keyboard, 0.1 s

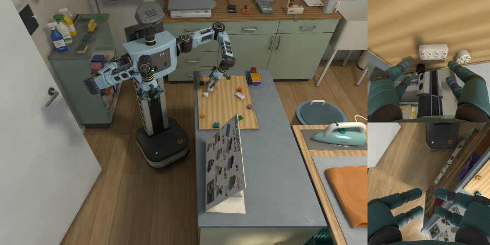R -202 891 972, 0 100 0, 86 0 50, 19, tips 19 -18 109, 19 17 109, -19 17 109, -19 -17 109. L 160 1102 1367, -46 87 17, -33 1 -94, 72, tips 18 44 131, 19 -44 131, -19 -44 131, -19 44 131. Base. Camera 2037, -2 75 67, 100 3 0

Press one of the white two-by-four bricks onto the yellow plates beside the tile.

L> a1 f1 s1
